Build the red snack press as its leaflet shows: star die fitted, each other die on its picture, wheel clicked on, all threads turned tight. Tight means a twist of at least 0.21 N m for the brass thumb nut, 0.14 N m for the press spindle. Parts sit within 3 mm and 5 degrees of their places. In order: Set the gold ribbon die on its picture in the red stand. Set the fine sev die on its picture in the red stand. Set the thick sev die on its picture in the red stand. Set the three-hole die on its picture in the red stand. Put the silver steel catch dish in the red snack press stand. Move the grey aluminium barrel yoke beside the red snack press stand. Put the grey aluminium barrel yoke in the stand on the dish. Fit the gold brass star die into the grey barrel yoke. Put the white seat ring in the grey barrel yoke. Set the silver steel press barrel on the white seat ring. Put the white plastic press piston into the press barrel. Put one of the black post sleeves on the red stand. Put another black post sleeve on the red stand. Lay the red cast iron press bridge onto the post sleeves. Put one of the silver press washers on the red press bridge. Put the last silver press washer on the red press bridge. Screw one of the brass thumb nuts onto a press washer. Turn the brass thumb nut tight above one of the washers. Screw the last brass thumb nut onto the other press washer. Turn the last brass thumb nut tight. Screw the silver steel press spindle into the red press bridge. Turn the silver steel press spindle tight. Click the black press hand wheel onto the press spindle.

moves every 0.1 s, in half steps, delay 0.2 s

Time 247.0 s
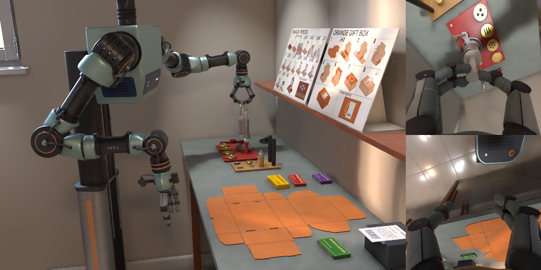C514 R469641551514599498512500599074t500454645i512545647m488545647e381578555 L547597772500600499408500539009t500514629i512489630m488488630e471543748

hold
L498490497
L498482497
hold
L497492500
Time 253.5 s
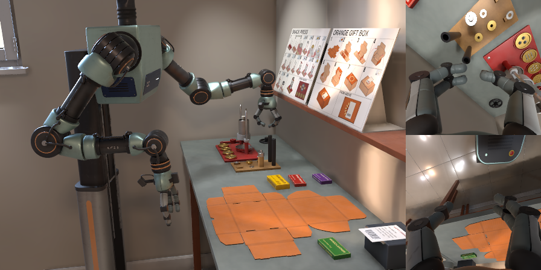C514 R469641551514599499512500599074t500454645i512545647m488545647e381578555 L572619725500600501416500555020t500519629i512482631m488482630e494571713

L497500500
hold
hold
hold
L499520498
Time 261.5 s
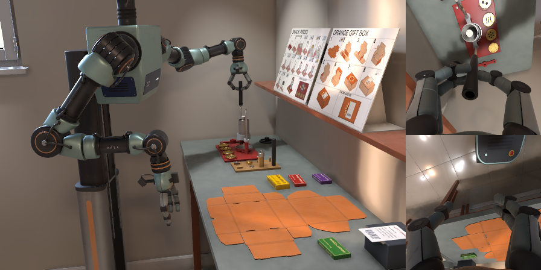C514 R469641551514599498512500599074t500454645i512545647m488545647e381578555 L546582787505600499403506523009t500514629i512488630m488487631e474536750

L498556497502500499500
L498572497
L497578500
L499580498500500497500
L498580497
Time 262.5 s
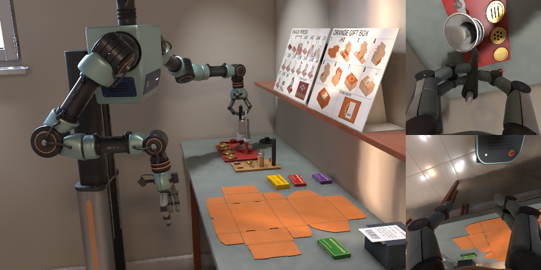C514 R469641551514599498512500599074t500454645i512545647m488545647e381578555 L545618787507600499403507523009t500514629i512488630m488488630e476550744

Lt500501500i500499500m500499500
Lt500502500i500498500m500498500
Lt500503500i500497500m500497500
L499498498
Lt500501500
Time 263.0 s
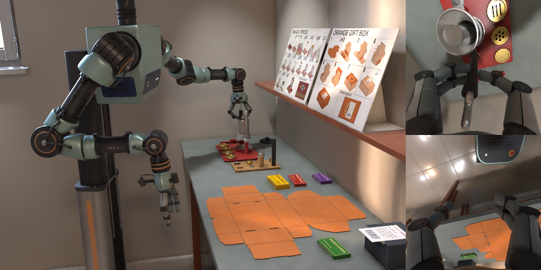C514 R469641551514599498512500599074t500454645i512545647m488545647e381578555 L545620787507600499403507523013t500516629i512487630m488486630e476551743

Li500498500m500499500
Lm500499500
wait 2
L497468500
L497440500t500502500i500498500m500498500
L497428495
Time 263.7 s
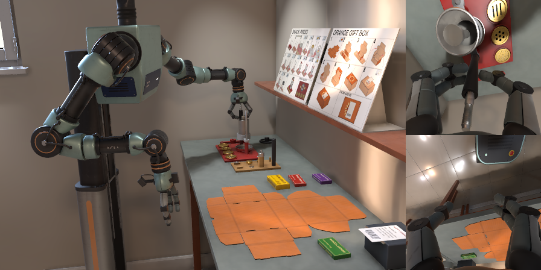C514 R469641551514599498512500599074t500454645i512545647m488545647e381578555 L546618787507600499403507523016t500517629i512484630m488484631e476551744

L496434488
L500444476
L505456462500502500500
L515460438501506502500
L525462417501510502500
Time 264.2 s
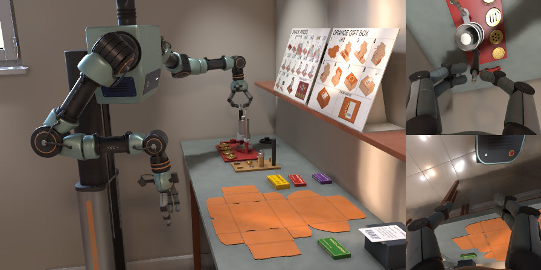C514 R469641551514599498512500599074t500454645i512545647m488545647e381578555 L546602783507600500403507523020t500519629i512482630m488482631e470543749

L533468407500512503500
L536476402500514503500
L536490402501514502500
L531502405501514502500
L530514403500514500500
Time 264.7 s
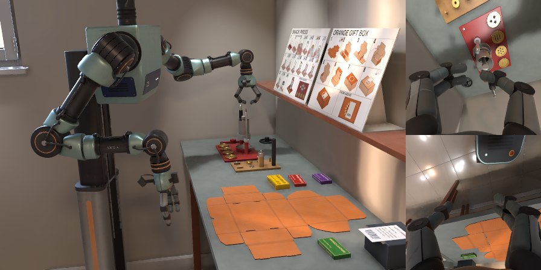C514 R469641551514599498512500599074t500454645i512545647m488545647e381578555 L555596758505600501406504534020t500519629i512482630m488482631e475550744

L529524402500514500500
L527534403500512500500
L529542405500512500500
L531546405501512502500
L534550408501512502500
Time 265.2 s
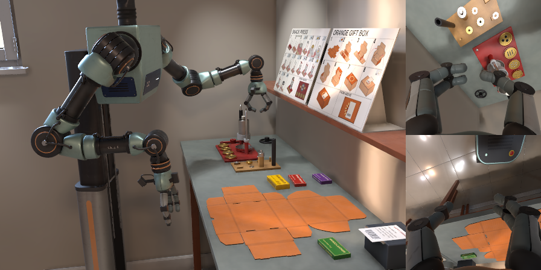C514 R469641551514599498512500599074t500454645i512545647m488545647e381578555 L564604732504600500411504546020t500519629i512482630m488482631e484566728

L536554412501510502500
L536554422500508503500
L527548445500506503500
L518540466500504503500
L509524484
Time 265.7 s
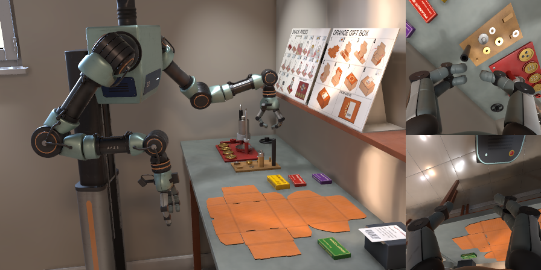C514 R469641551514599499512500599074t500454645i512545647m488545647e381578555 L574618711501600500415501553020t500519629i512482630m488482631e495574707

L502510496
L498502501500500500500
L497498500
hold
hold
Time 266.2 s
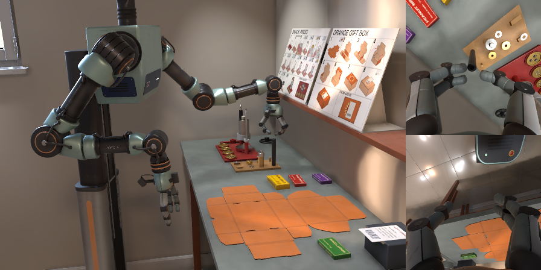C514 R469641551514599498512500599074t500454645i512545647m488545647e381578555 L575622709500600500416500554020t500519629i512482630m488482631e496574704

hold
hold
L497498502
hold
hold
hold
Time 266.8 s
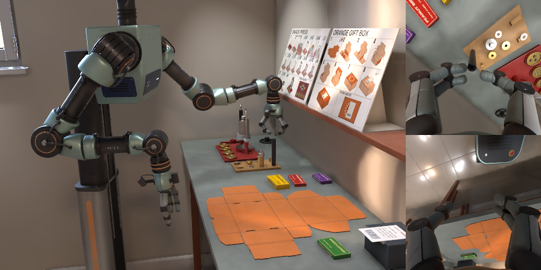C514 R469641551514599498512500599074t500454645i512545647m488545647e381578555 L575622709500600500416500554020t500519629i512482630m488482631e496574704

L498520501
L498542501
L497552500
L499550498
L499548498
L497542500
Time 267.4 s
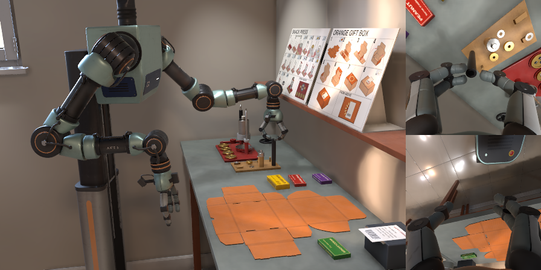C514 R469641551514599498512500599074t500454645i512545647m488545647e381578555 L575631709500600500416500554020t500519629i512482630m488482631e496576702

L497526500
hold
hold
Lt500495500i500504500m500504500
Lt500494500i500505500m500505500
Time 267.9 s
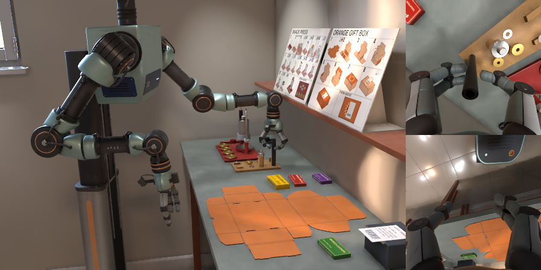C514 R469641551514599498512500599074t500454645i512545647m488545647e381578555 L575639709500600500416500554020t500519629i512482630m488482631e496576701

Li500505500m500505500
Lt500497500i500505500m500505500
Lt500501500i500501500m500501500
Lt500498498i500503498m500502498
Lt500495496i500505497m500504497
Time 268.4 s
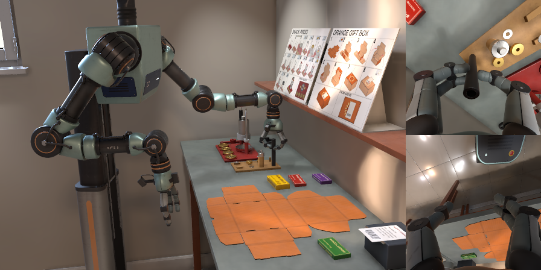C514 R469641551514599499512500599074t500454645i512545647m488545647e381578555 L575639709500600500416500554011t500515630i512486631m488487631e496576701

Lt500493496i500505497m500505497
Lt500493497i500506497m500505498
hold
Lm500506498
hold
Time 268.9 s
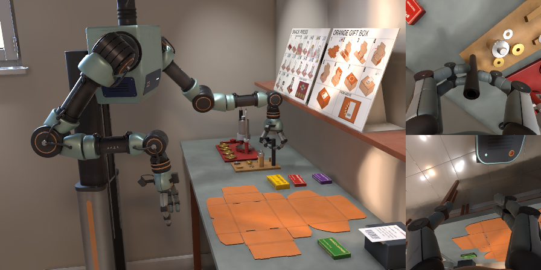C514 R469641551514599499512500599074t500454645i512545647m488545647e381578555 L575639709500600500416500554009t500514629i512487631m488487630e496576701

Lm500506497
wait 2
L497470500
L497442500
L493426505502500499500
L486424512500500497500
L475420527498500497500
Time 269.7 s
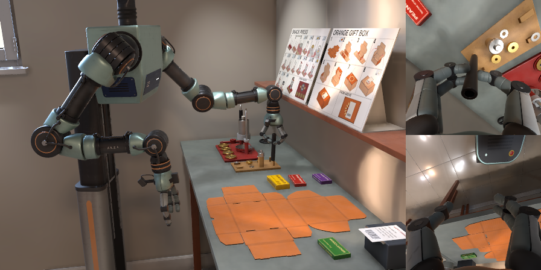C514 R469641551514599499512500599074t500454645i512545647m488545647e381578555 L575629710501600500416500554009t500513629i512487631m488488630e495576703

L468416544497500495500
L464416557
L465422561496500498500
L465424566496500498500
L464424567496500498500
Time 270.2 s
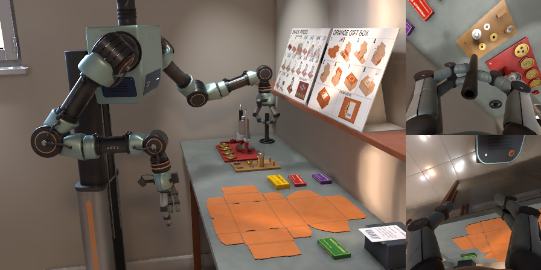C514 R469641551514599499512500599074t500454645i512545647m488545647e381578555 L567608722505600498416505554009t500513629i512487631m488488630e488570721

L462428565494500499500
L464430567
L461430571
L462436568
L462446565
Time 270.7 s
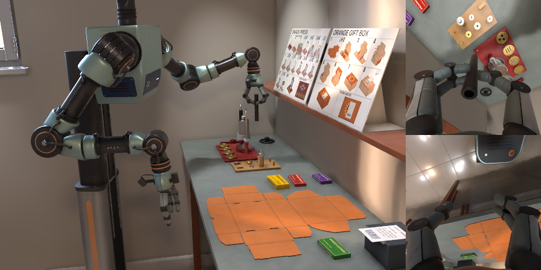C514 R469641551514599498512500599074t500454645i512545647m488545647e381578555 L557588741506600496416507554009t500513629i512487631m488488630e478553741

L466458560
L473472545501500502500
L480482531
L488490518503500500500
hold
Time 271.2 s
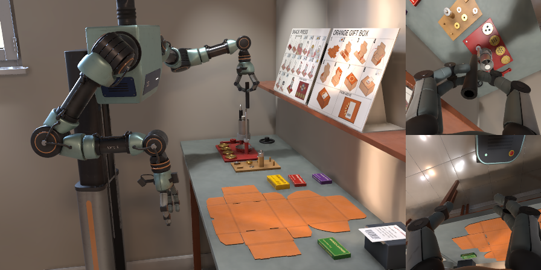C514 R469641551514599498512500599074t500454645i512545647m488545647e381578555 L550579756505600496416507554009t500513629i512487631m488488630e469535751

L497496500
hold
L497498500
hold
hold
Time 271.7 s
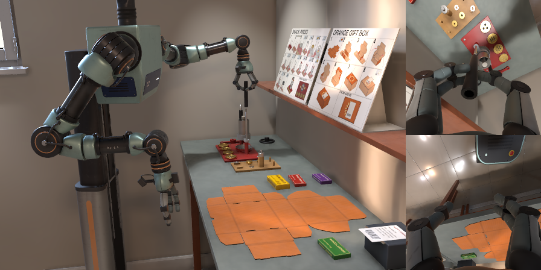C514 R469641551514599498512500599074t500454645i512545647m488545647e381578555 L549578757505600497416506554009t500513629i512487631m488488630e468534752

hold
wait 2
L497496495
Li500507496
hold
hold
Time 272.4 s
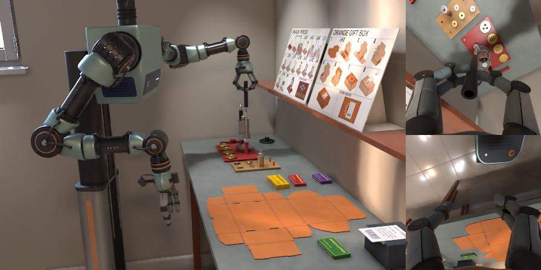C514 R469641551514599498512500599074t500454645i512545647m488545647e381578555 L549578757505600497416506554009t500513629i512487631m488488630e468533752

L499498498
L499500498
L497504500
L496506498
L496504498
L498504497
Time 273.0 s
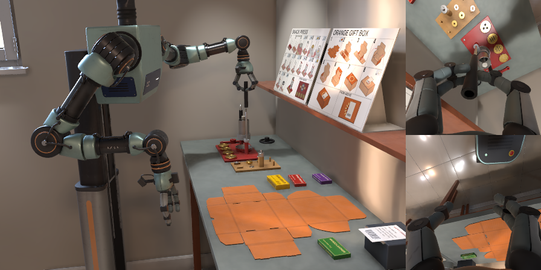C514 R469641551514599498512500599074t500454645i512545647m488545647e381578555 L549579757505600497416506554009t500513629i512487631m488488630e468534752

L499506498
L499506498
L498504497
hold
hold
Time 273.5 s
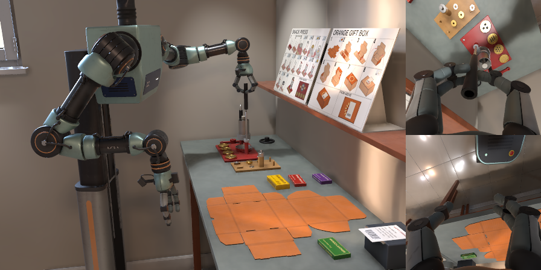C514 R469641551514599498512500599074t500454645i512545647m488545647e381578555 L549582757505600497416506554009t500513629i512487631m488488630e468534752

hold
L499526498
L499556498
L498572497
L499576498
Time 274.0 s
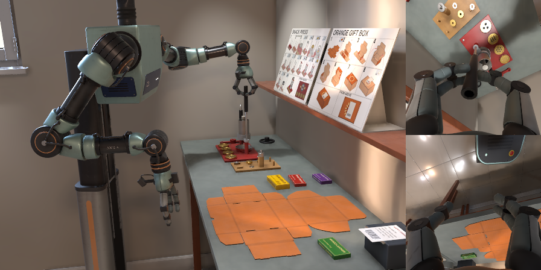C514 R469641551514599498512500599074t500454645i512545647m488545647e381578555 L549588757505600497416506554009t500513629i512487631m488488630e468538751

L499580498
L498580497
L498580497
L498574497
L499554498
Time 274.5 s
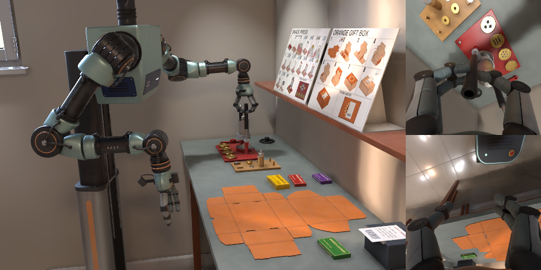C514 R469641551514599498512500599074t500454645i512545647m488545647e381578555 L549611757505600497416506554009t500513629i512487631m488488630e468551746

L499532498t500496499i500506497m500504498
L498514497t500499499i500502499m500502499
Lt500501500i500499500m500499500
Lt500502500i500498500m500498500
Lt500503500i500497500m500497500
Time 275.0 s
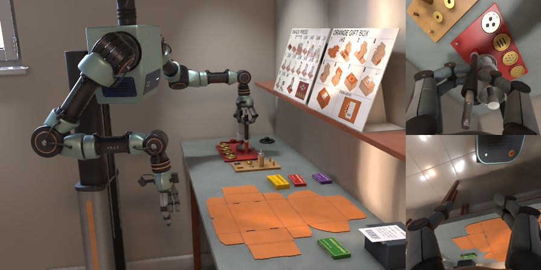C514 R469641551514599498512500599074t500454645i512545647m488545647e381578555 L549620757505600497416506554010t500514629i512487631m488487631e468557743

hold
Lt500501500
Li500499500m500498500
Lt500501501
Lm500499500
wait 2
L497472500
L497446500t500504500i500496500m500496500
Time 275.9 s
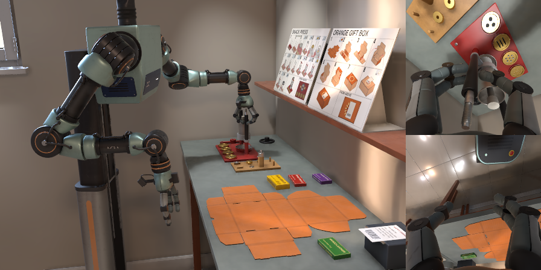C514 R469641551514599498512500599074t500454645i512545647m488545647e381578555 L549620757505600497416506554017t500518630i512484631m488483631e468556743

L497432495501502502500t500510501i500490500m500490500
L493438490501504502500
L482462478503514500500t500506500
L468494468504526502500
L457522474502530503500t500501499
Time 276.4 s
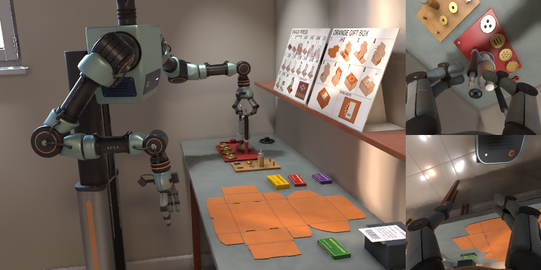C514 R469641551514599498512500599074t500454645i512545647m488545647e381578555 L548607756505600498418505557034t500526630i512475631m488475631e466546749

L450542488502528503500
L445554509502526503500
L444562524502522503500
L447564539501518504500
L453562548500516503500
